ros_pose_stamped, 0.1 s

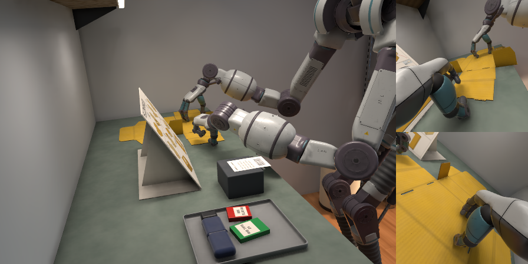R 722 -426 23, 1 -1 -100, 93 36 0, 62, tips 21 17 153, 30 99 154, 6 99 154. L 693 -89 18, 7 -43 -90, -61 69 -38, 25, tips 24 -26 133, 25 -90 135, 8 -54 93. Base. Camera 751 1185 489, -2 -95 -32, -100 5 -8
right_pose: {position: {x: 0.7218, y: -0.4258, z: 0.0228}, orientation: {x: 0.565, y: 0.825, z: -0.001, w: 0.005}}
right_gripper: {position: 0.0621}
right_thumb: {thumb_x: 0.0213, thumb_y: 0.0165, thumb_z: 0.1529}
right_index: {index_x: 0.0299, index_y: 0.0992, index_z: 0.1544}
right_middle: {middle_x: 0.0063, middle_y: 0.0989, middle_z: 0.1543}
left_pose: {position: {x: 0.6926, y: -0.0893, z: 0.0184}, orientation: {x: 0.325, y: -0.918, z: 0.222, w: 0.041}}
left_gripper: {position: 0.0255}
left_thumb: {thumb_x: 0.0243, thumb_y: -0.0264, thumb_z: 0.1331}
left_index: {index_x: 0.0249, index_y: -0.0903, index_z: 0.1350}
left_middle: {middle_x: 0.0085, middle_y: -0.0544, middle_z: 0.0932}
base: {forward: 0.0000, left: 0.0000, turn_left: 0.000}

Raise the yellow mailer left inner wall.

right_pose: {position: {x: 0.7218, y: -0.4257, z: 0.0110}, orientation: {x: 0.565, y: 0.825, z: -0.001, w: 0.005}}
right_gripper: {position: 0.0625}
right_thumb: {thumb_x: 0.0222, thumb_y: 0.0171, thumb_z: 0.1533}
right_index: {index_x: 0.0299, index_y: 0.1008, index_z: 0.1550}
right_middle: {middle_x: 0.0063, middle_y: 0.0987, middle_z: 0.1543}
left_pose: {position: {x: 0.6931, y: -0.0894, z: 0.0136}, orientation: {x: 0.329, y: -0.929, z: 0.168, w: 0.032}}
left_gripper: {position: 0.0253}
left_thumb: {thumb_x: 0.0246, thumb_y: -0.0264, thumb_z: 0.1330}
left_index: {index_x: 0.0242, index_y: -0.0899, index_z: 0.1352}
left_middle: {middle_x: 0.0092, middle_y: -0.0543, middle_z: 0.0929}
